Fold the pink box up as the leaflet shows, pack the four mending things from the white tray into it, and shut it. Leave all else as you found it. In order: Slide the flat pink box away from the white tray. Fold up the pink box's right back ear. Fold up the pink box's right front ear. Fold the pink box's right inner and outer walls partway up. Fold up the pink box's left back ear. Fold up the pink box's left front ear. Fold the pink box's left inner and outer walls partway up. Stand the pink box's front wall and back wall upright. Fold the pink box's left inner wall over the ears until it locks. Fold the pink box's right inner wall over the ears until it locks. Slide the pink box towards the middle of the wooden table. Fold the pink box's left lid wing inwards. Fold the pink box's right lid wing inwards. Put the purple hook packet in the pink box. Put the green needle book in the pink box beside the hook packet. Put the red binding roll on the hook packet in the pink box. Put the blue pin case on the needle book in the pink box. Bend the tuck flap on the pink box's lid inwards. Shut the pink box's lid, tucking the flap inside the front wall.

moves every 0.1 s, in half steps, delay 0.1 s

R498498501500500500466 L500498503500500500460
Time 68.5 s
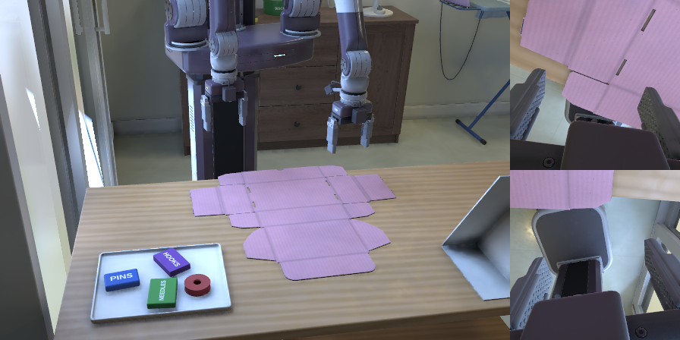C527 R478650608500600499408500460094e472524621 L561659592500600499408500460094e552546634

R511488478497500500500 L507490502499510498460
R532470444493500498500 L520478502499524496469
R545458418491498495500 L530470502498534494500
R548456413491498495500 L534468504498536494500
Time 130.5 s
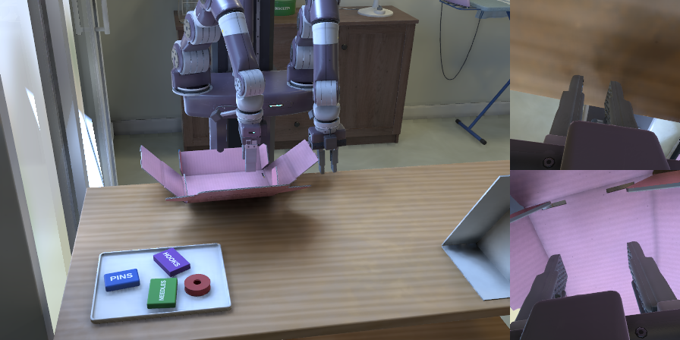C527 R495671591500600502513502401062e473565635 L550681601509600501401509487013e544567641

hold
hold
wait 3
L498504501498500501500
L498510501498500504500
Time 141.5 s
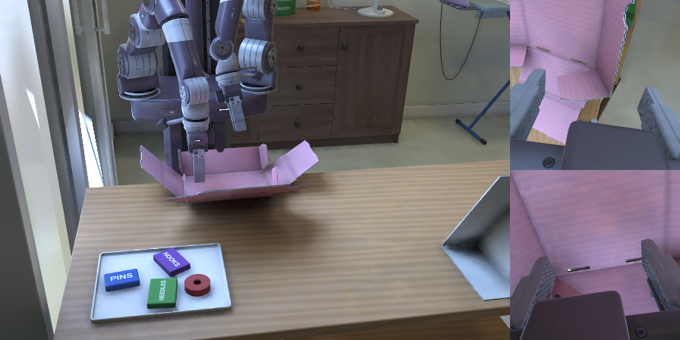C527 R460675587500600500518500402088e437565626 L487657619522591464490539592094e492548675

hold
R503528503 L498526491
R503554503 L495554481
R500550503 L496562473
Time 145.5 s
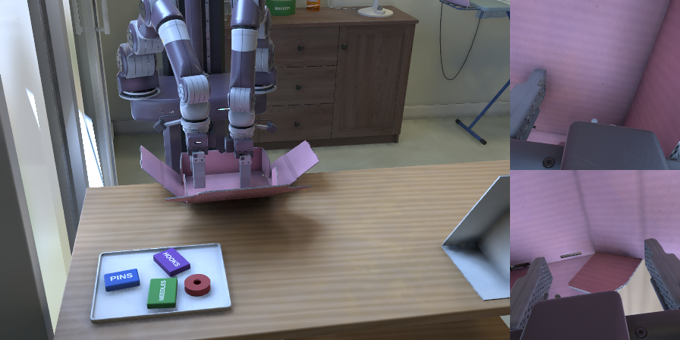C527 R463668565501600494517494402094e436572619 L489686598500600495482505598093e493568633

R458508493
R460510499
R472510510
R485502520503500500500
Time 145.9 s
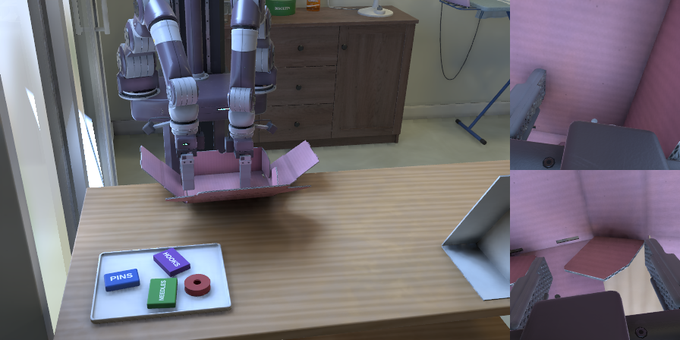C527 R455670566501600494517494402094e432570618 L489686598500600495482505598093e493568633

R493494523
R495488529507500502500
R493486536510500502500
R493490542511500501500
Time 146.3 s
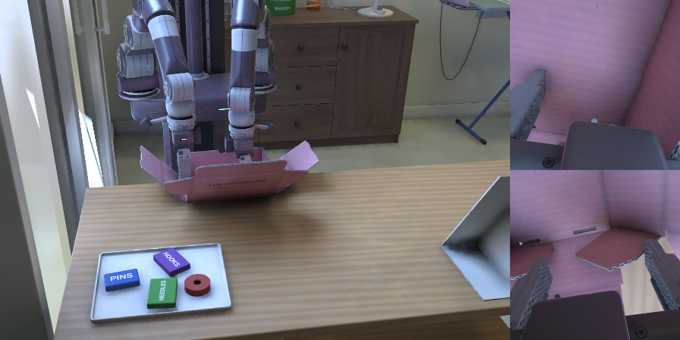C527 R453667571501600497517497402094e431567621 L489686598500600495482505598093e493568633

R494494543510500502500
R492500545510500502500
R493506542508500501500
R494510525
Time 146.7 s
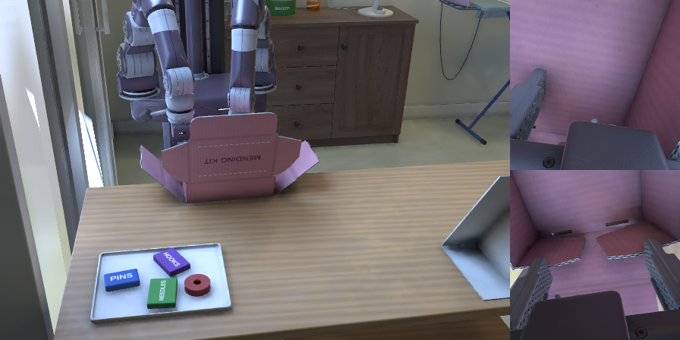C527 R451666581500600503517503402094e430563625 L489686598500600495482505598093e493568633

R499512508
R500514500498500501500
R502516499494500499488
R504516499
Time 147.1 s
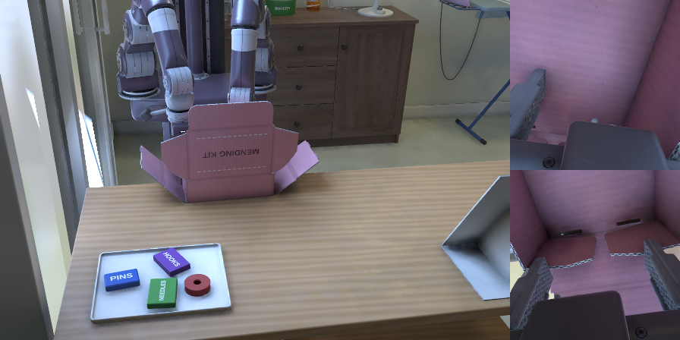C527 R451667584500600501517501401091e430562626 L489686598500600495482505598094e493568633

R509512498500500500493
R512514498
R513514497500500500496
R510516497
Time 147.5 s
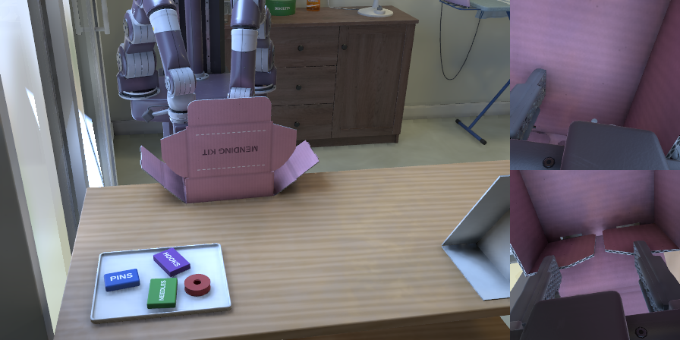C527 R452668584500600500517500402070e431562627 L489686598501600495482505598093e493568633

R507516497499500498492
hold
hold
hold
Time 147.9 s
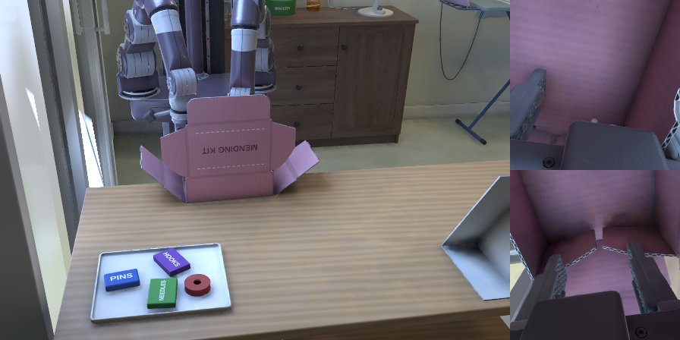C527 R453669584500600500518500402062e431562627 L489686598501600495482505598093e493568633

R503514495502500499500 L500492503
R505516496503500500500 L501462504508500501500
L503426503500496500500
R503518497502500499500 L507408505492492499500
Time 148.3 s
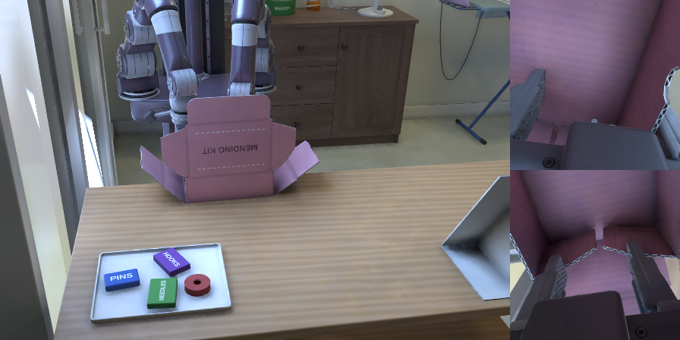C527 R453669584499600501518501402062e431562627 L489680598500600497482503598094e494566635

L517406505484484500500
L528418503482476499500
L538440503484470503500
L544462503489466506464
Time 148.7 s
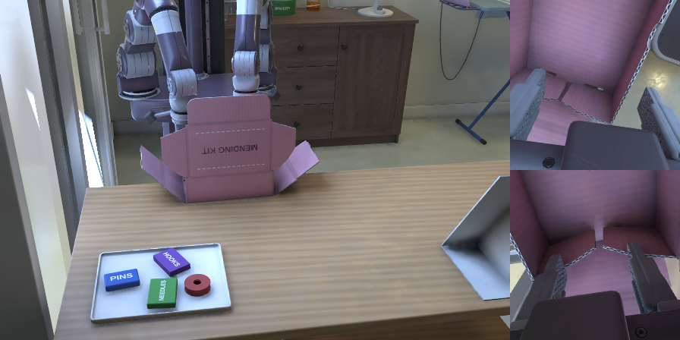C527 R454669584500600501518501402062e432563626 L494660600501599484466515593094e498551654

L548474505491464508500
L551478506492464506500
L549480504492464506500
R502518499503500500500 L548482502493462508500
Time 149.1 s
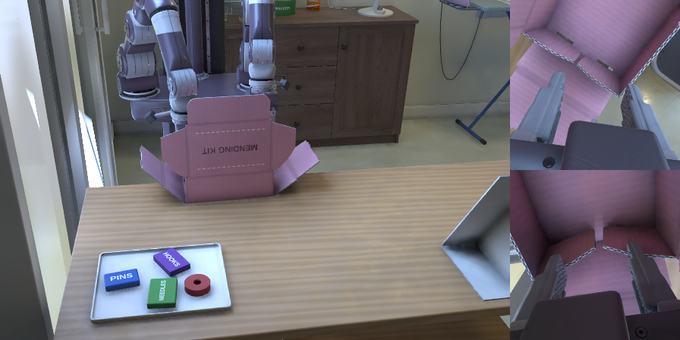C527 R454669584500600501518501402062e432562627 L504655601501598478444518581058e501549660

L551488503496462508500
L552492501498462507500
L551498500499462506500
L550500498499462506500
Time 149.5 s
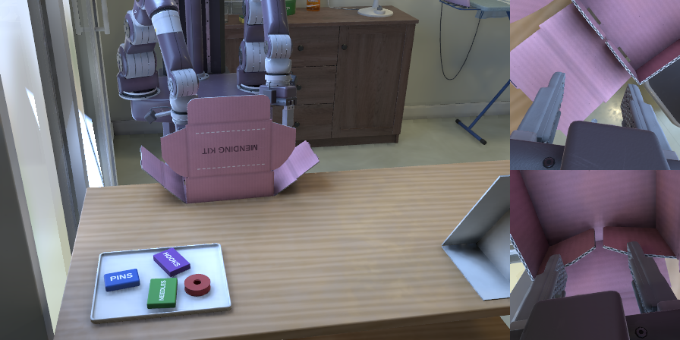C527 R454669584500600501518501402062e432562626 L515653602501597475423516561058e505548663

L550502498501462507500
L550500498499464508500
L551500500498464507500
L551500500499462506500
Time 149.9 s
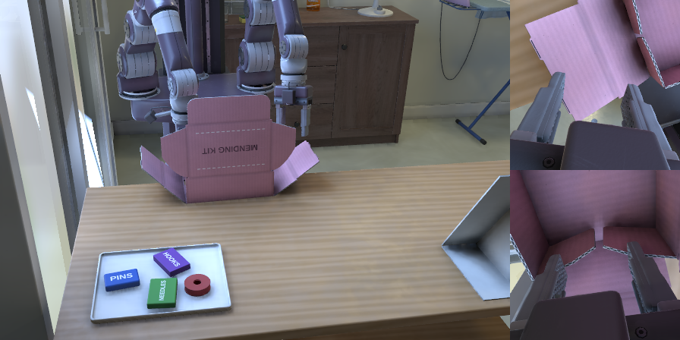C527 R454669584500600501518501402062e432562627 L526653602502597475408511537058e509548662

L550500498501462507500
L550502498501462507500
L550502498499462506500
L551500500499464506500
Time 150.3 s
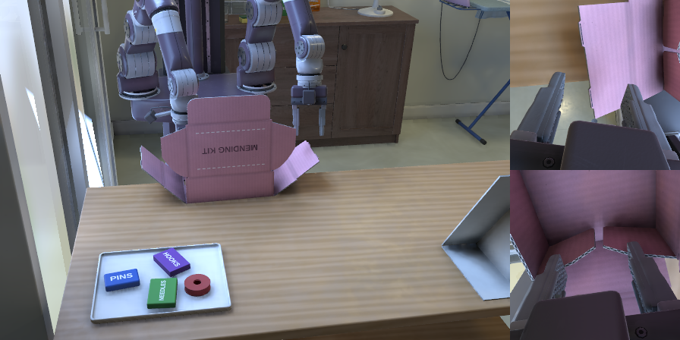C527 R454669584500600501518501402062e432562627 L537653602503597476401505510058e514549661

R500518497 L551500500501464507500
L547500498501464507500
L529500497500478503500
hold
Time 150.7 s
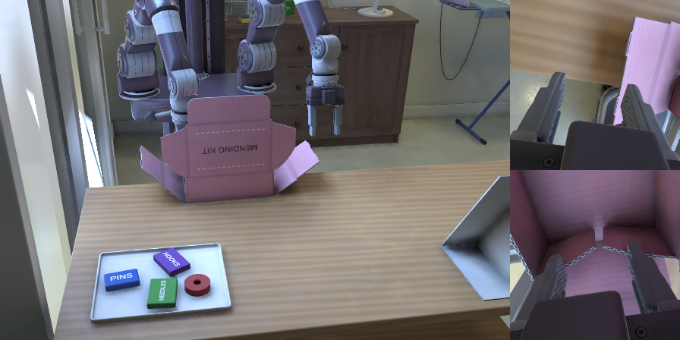C527 R454669584500600501518501402062e432563626 L547653602504597476401500484058e518551660

hold
L499500498500500500500
hold
hold
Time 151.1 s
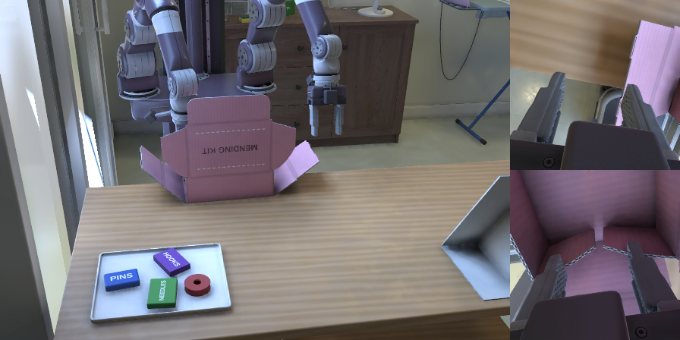C527 R454669584500600501518501402062e432563626 L548653602504597476402500482058e519551660

hold
hold
L499502496
L499502493
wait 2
L500506497
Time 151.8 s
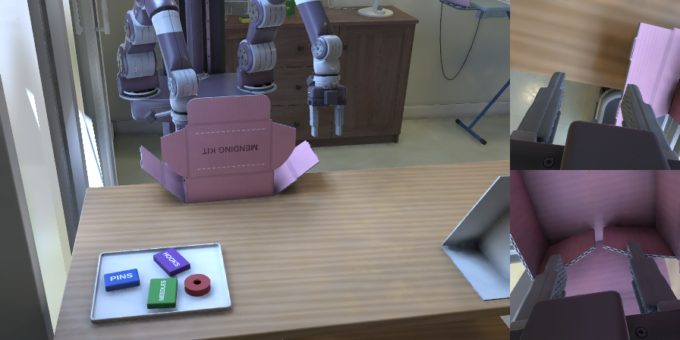C527 R454669584500600501518501402062e432563626 L548653601504597476402500483058e519551659

L510530497
L519556495
L516566495500502500500
L502556496
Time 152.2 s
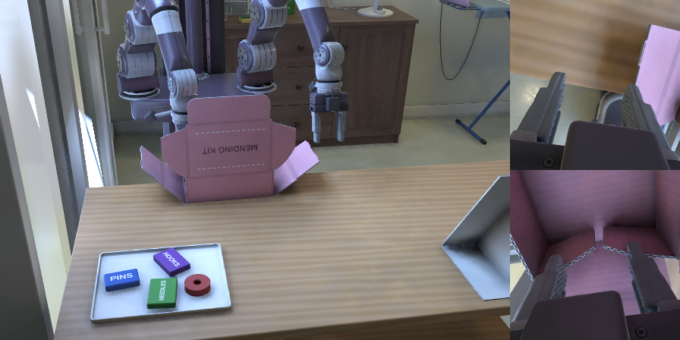C527 R454669584500600501518501402062e432563626 L550659601504597476402500483058e522554656

L481524495
L461490493
L450466489498500501500
L442458488499500506500
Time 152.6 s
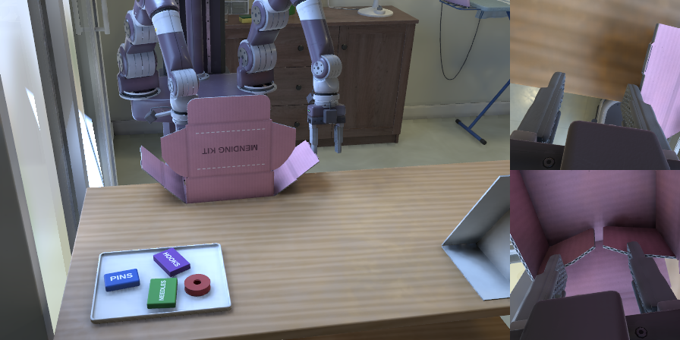C527 R454669584500600501518501402062e432562626 L547665600504597476401500483057e522556653

L433464487502500512500
L432468485501500514500
L431472484500500516500
L428480486500500516500
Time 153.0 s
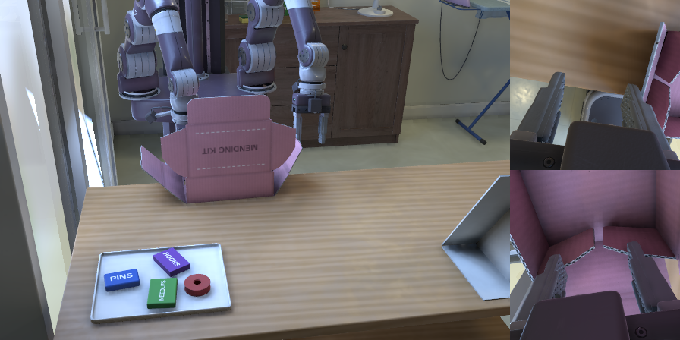C527 R454669584500600501518501402062e432563626 L534657598498597476402493483058e516552657

L423490490501502517500
L416502491503502516500
L418510487506504511500
L421520484512504508500
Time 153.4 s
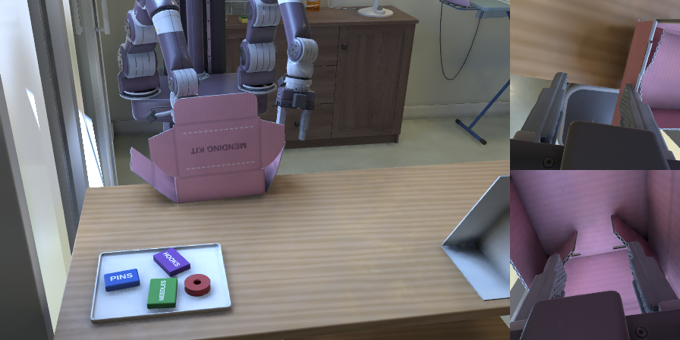C527 R454668583499600499517499401063e431562627 L520654596487596475403483483056e511551658

R501508502 L437530489516504507500
L451540493521504507500
L466554496521506507500
L482556499518504503500
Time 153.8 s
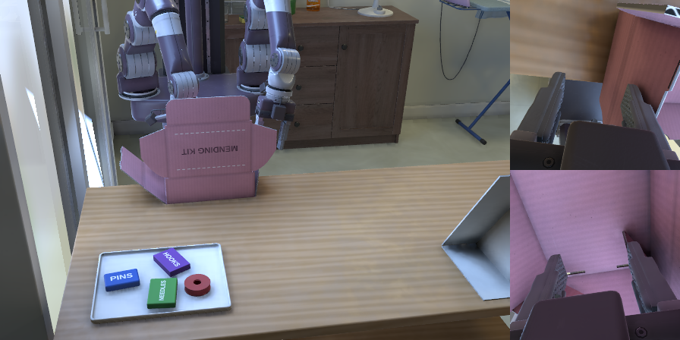C527 R454670584499600501518501402062e432563626 L506660594482598487403480483058e508555649

L491548502514502492500
L493542501508500478497
L494546502506500472500
L498552501507500474496
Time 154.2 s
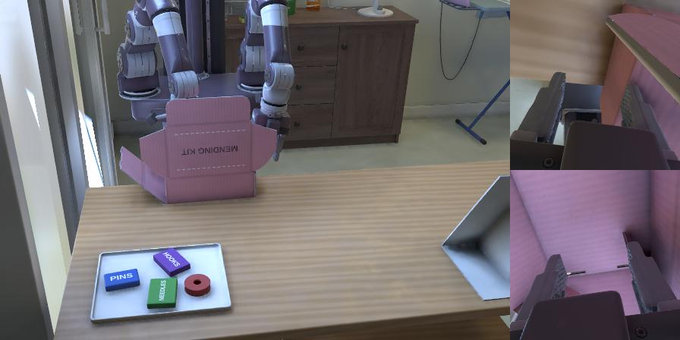C527 R454670584499600501518501402062e432563626 L503668593486599497402486483054e506560641

L505562503507500477500
R502502496500500500500 L503502495500500500500
L502502496
hold
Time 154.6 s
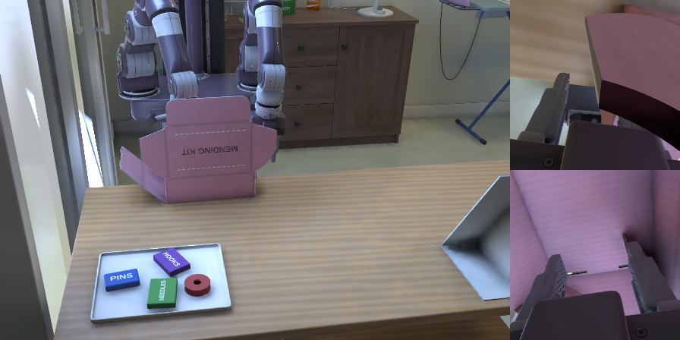C527 R454670584500600500518501402062e432563626 L503668593489599498402489484050e505560641

hold
hold
hold
R495500504506494501500
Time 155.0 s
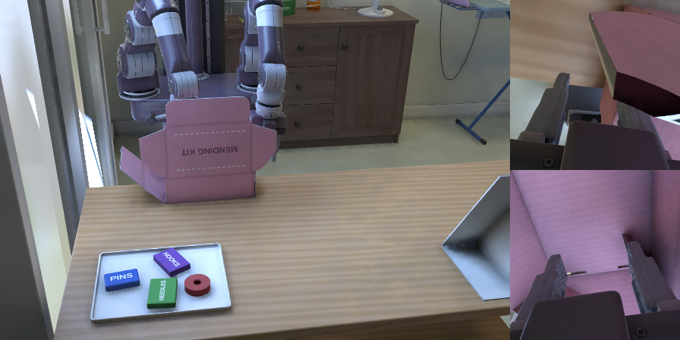C527 R454670584499600500518500402062e432563626 L503667592490599497402489484050e505560641

R491496508510490500500
R486496508511486501500
R483494508512484503506
R483492508512484503500
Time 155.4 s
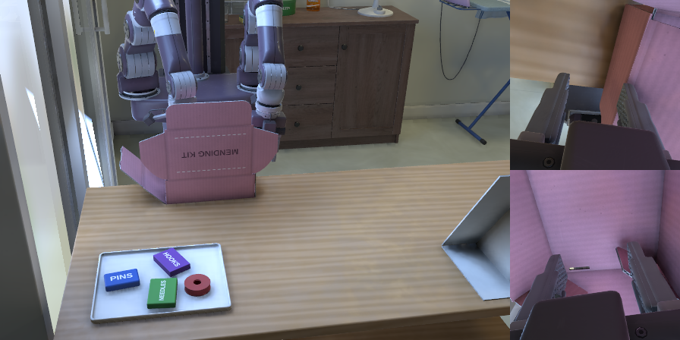C527 R452670585499600506524506403062e431563625 L503667592490599497402490484050e505560641

R482490507511484504511
R482490507511482504500
R482490507511482504506
R481492505511484504500
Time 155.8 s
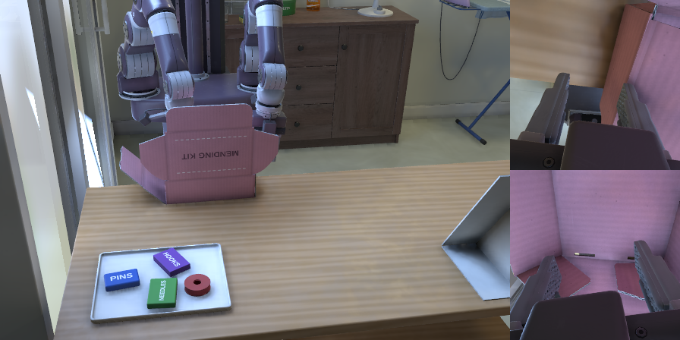C527 R448668587495599514536515408074e430564624 L503667592490599497402490484050e505560641

R481492505509484505506
R483494504505484503500
R483496501501484502506
R483498501500484500500
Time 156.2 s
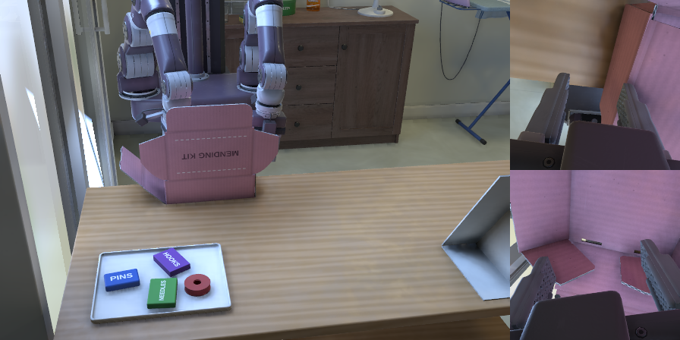C527 R445667588490598519547522414086e430564623 L503667592490599497402490484050e505560641

R483498501500484500500
R488500502500490500500
hold
hold
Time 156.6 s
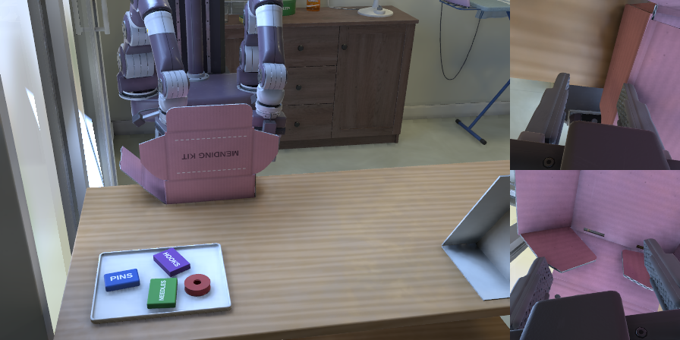C527 R441666588488598518555522420092e429563624 L503667592490599497402490484050e505560641

hold
hold
hold
R500500500
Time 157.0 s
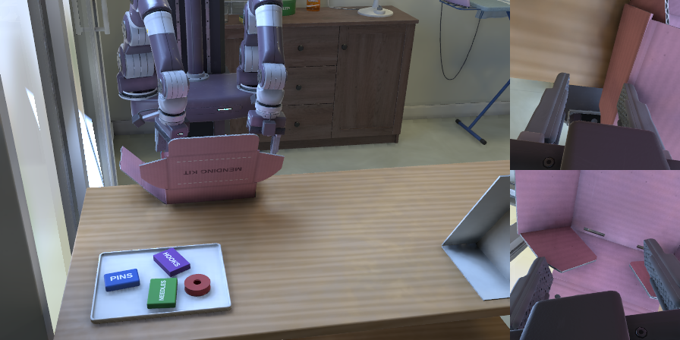C527 R441667588488598518555522420092e429563624 L502667592490599497402489484050e505560641

hold
hold
R499490496495512497500
R498480488487522493500
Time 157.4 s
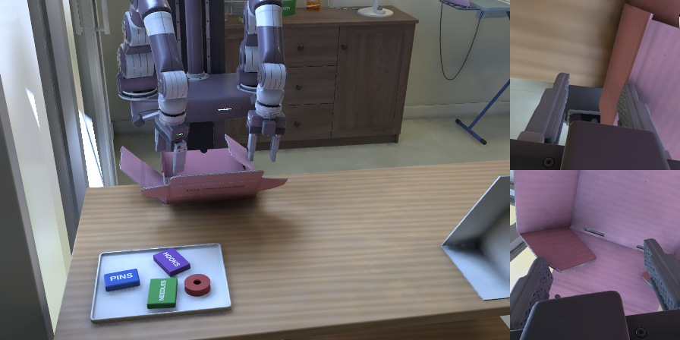C527 R441667588488598518555522420092e429563624 L502667592490599497402489484050e505560641

R497478477485528491500
R497482467487530493500
R496486454486530496500
R496492447486528496500
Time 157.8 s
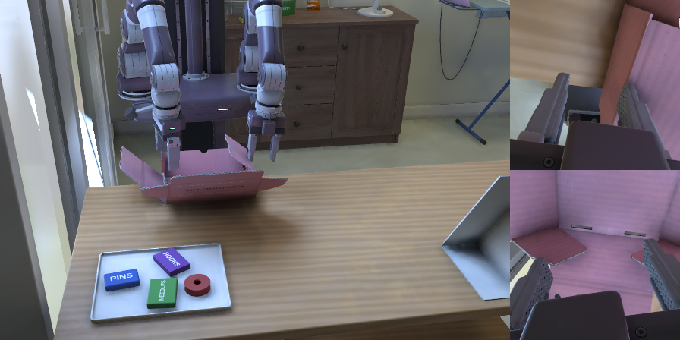C527 R441663583496599510539511409092e425560626 L502667592490599497402489484050e505560641

R497502446488530497500
R498512453490528498500
R497516477496518498500
R497514503500506500500
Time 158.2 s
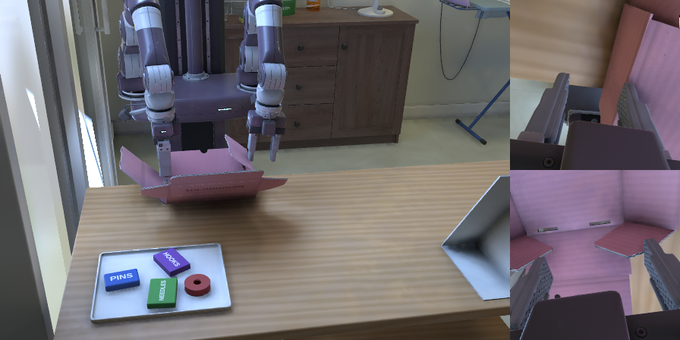C527 R440663572500600502519502402092e424563622 L502667592490599497402489484050e505560641

R498508517504500502500
R498500522507500502500
R496500527508500501500
R496502527511500501500
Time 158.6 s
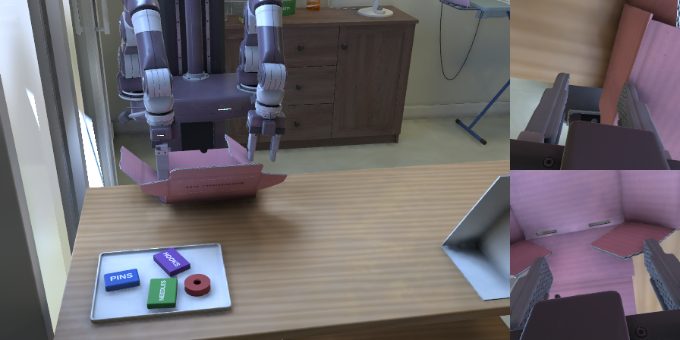C527 R439664573499600504516504401093e424563622 L502667592490599497402489484050e505560641

R495502529512500503500
R495504532512498503500
R493506533511498501500
R495508532511500501500
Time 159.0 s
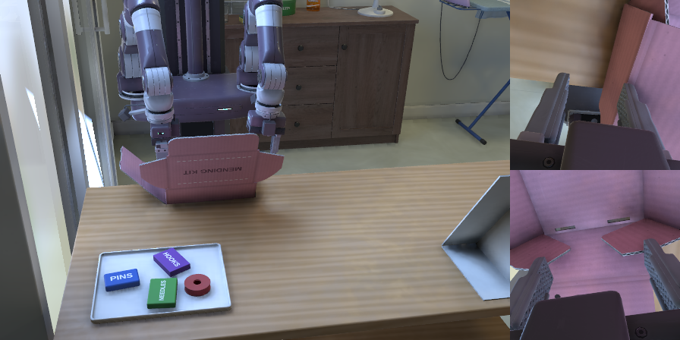C527 R439664579498599510516510402092e424562623 L502667592490599497402489484050e505560641

R494510528510500502500
R496510524508500501500
R497508515
hold
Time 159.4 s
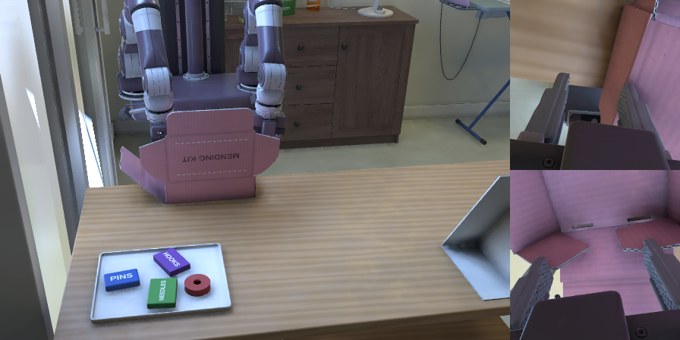C527 R438665584498599515516515402092e423562624 L502667592490599497402489484050e505560641

R498506504
hold
R498506504504498502500
R496508508504494502500
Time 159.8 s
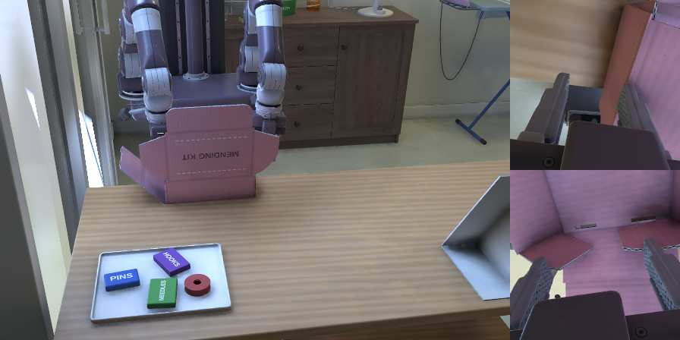C527 R438665585498599515516515402092e423562624 L503667592490599497402489484050e505560641

R496510511504492502500
R498512510502494499500
R498512504499498498500
R500510500500498500500
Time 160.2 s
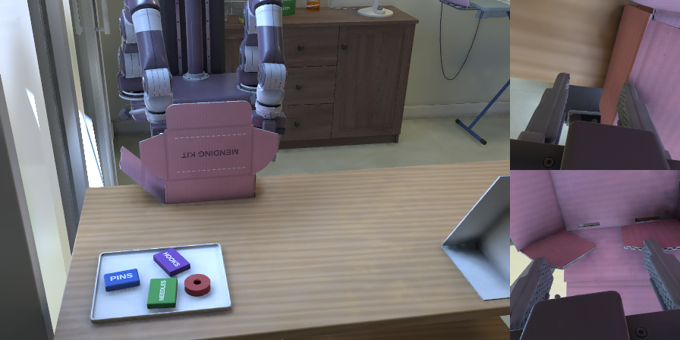C527 R437666586497599515519515403092e423561625 L503667592490599497402489484050e505560641

R500510497
R501510494
R501510494503498500493
R499512493
